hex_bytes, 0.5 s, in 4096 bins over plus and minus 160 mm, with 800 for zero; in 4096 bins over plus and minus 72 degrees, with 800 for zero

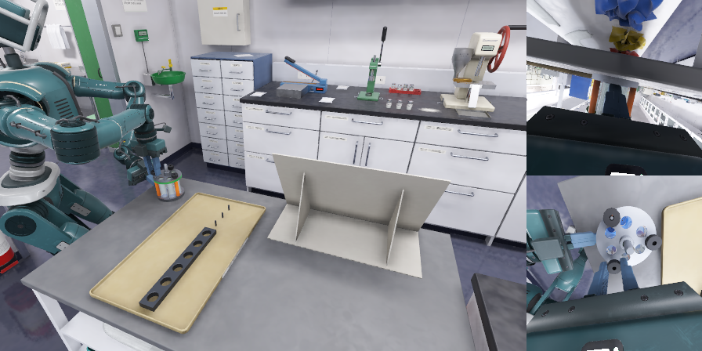R -394 481 901, 0 100 0, 93 0 -37, 22. L -402 568 944, 78 39 -50, 54 -1 84, 0. Base. Camera 592, -1 49 87, 100 2 0

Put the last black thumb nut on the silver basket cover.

7FE7FE8217F27FF80EE3A800800800800800800FEE800800800
